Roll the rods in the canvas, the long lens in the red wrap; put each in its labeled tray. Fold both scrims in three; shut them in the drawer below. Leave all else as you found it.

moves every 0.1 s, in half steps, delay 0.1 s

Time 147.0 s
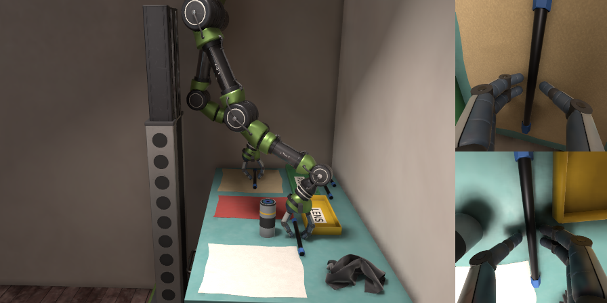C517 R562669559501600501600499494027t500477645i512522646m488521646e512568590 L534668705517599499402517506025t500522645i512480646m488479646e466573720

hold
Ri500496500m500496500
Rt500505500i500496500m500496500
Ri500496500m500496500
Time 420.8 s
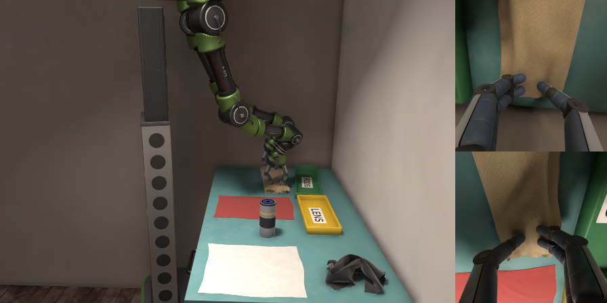C517 R557664677502600500600498494018t500482645i512516646m488517646e506575633 L559664732502600500400502506018t500518646i512483647m488484647e497572727

R487500499502500501500 L487498501
R487500499 L487500501
R487500499 L487500499
R487500499 L487500499
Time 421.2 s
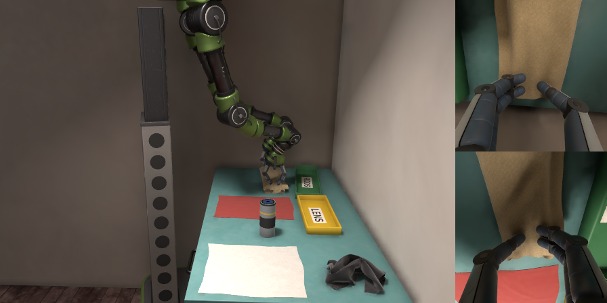C517 R556664677502600500600498494018t500482645i512516646m488517647e505575632 L557665732502600500400502506017t500518646i512483647m488484647e495573727

R487500501t500499501 L487500499
R487500501t500499501m500499499 L487500501
R487502501 L487500501
R487502499 L487500501t500501500
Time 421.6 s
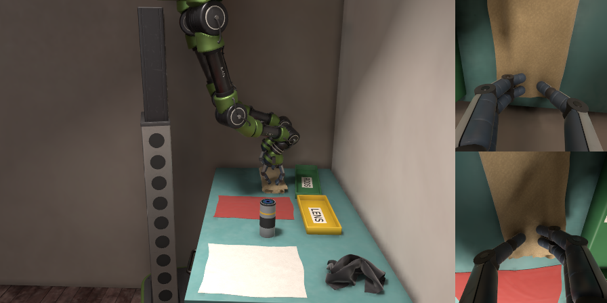C517 R554664677502600500600498494017t500483645i512516646m488517647e503576632 L555664732502600500400502506017t500517645i512483647m488484647e493573727

R487500499 L487500499
R489500500t500498501 L489500500t500501500
hold
hold
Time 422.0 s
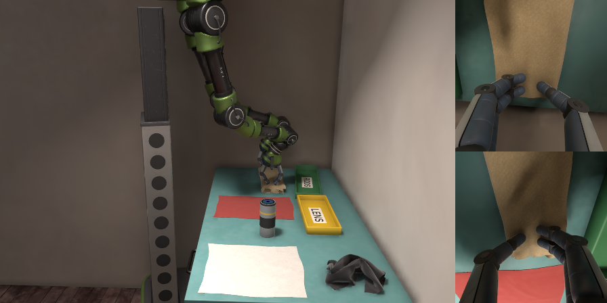C517 R552664677502600500600498494017t500482646i512517646m488517646e502576631 L554664732502600500400502506017t500518645i512483647m488484647e491574727

Lt500501501
hold
hold
R498500499 Lt500501500
